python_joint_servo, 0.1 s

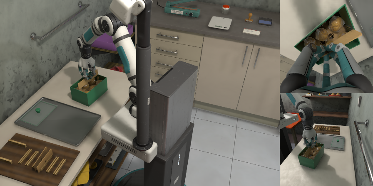R joints 17 31 99 1 48 -21, 592 -160 150, 2 0 -100, 100 7 2, 10, tips 0 -13 145, 13 -6 146, 8 11 146, -7 11 146, -12 -5 146. Torso joints 648. Base. Camera -548 920 1223, 45 -65 -62, -82 -57 0
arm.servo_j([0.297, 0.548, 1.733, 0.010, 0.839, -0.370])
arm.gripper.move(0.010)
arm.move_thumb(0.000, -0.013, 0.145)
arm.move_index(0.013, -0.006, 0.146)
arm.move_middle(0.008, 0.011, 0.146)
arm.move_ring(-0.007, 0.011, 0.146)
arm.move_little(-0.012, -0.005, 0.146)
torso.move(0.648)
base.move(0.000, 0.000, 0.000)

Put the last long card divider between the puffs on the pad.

arm.servo_j([0.298, 0.561, 1.740, 0.011, 0.819, -0.372])
arm.gripper.move(0.000)
arm.move_index(0.010, -0.003, 0.144)
arm.move_middle(0.006, 0.008, 0.144)
arm.move_ring(-0.005, 0.008, 0.144)
arm.move_little(-0.009, -0.003, 0.144)
